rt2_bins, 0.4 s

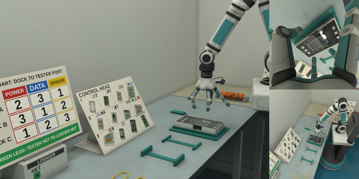R 389 4 126, 1 0 -100, 28 96 1, 105, tips 0 -60 147, 110 -36 132, 35 49 146, -36 49 146, -110 -35 132. Base. Camera 203 1581 616, 33 -91 -25, -94 -34 -3

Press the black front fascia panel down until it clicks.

0 87 55 159 128 130 128 84 128 128 128 128 128 128 128 128 128 128 128 128 127 127 127 128 128 128
